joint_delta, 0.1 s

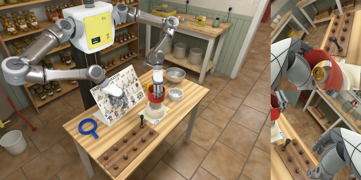R joints 48 75 -72 133 34 -52 61, 547 -233 281, 0 0 -100, 90 43 1, 48, tips 13 19 134, 25 83 135, 7 83 135, -11 43 71. L joints 62 53 -92 118 30 -43 59, 567 83 205, 0 0 -100, -71 70 0, 104, tips 9 13 130, 24 -116 132, 6 -118 133, -11 -114 131. Torso joints 872. Base. Camera 1123 -687 971, -54 56 -63, 72 69 -1

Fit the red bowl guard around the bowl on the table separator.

R500500500500500500500501t500499500m500501500r500501499 L464480502466467513497495t494490500i499507502m501508502r501508502 B500500500
